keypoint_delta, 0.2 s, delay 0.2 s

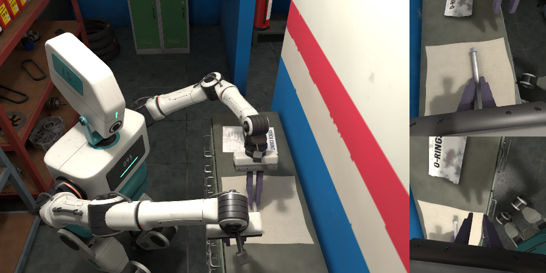R 82 829 438, 9 96 25, -99 10 -2, 26. L 159 881 606, 2 92 -39, -100 0 -6, 14. Base. Camera 914, 0 70 72, 100 0 0

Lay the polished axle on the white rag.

R499500500501499501501499500 L501511496510499501482499498 B500500500
